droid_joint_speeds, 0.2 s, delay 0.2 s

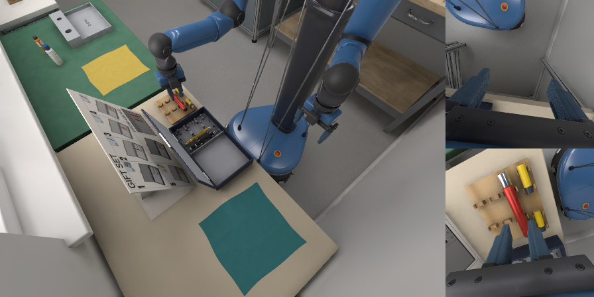R joints -5 12 91 0 -103 -73, 510 -175 85, 0 0 -100, -98 20 0, 28. L joints 21 -23 137 0 -114 -21, 265 286 141, 0 0 -100, 0 100 0, 94. Torso joints 753. Base. Camera 715 410 754, -26 -37 -89, -78 63 -3

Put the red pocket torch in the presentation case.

[0.07, -0.04, -0.03, 0.01, 0.08, -0.28, 0.71, 0.00, -0.01, 0.01, 0.00, 0.00, 0.00, 0.00, 0.000, 0.000, 0.000, 0.00]
